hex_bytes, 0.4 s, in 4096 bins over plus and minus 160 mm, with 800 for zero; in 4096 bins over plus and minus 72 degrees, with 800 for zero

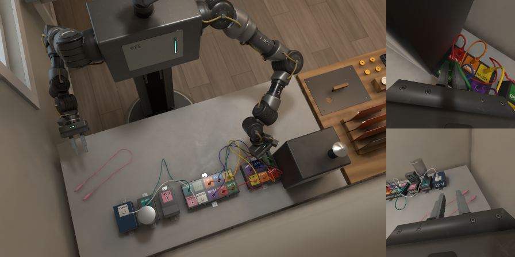R -441 1312 355, 30 34 -89, -95 0 -32, 26. L 377 1412 340, 47 71 -53, -75 0 -66, 11. Base. Camera 1489, 2 94 33, 100 -2 0

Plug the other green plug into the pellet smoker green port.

800800800800800800C367ED802813800800800FFF800800800
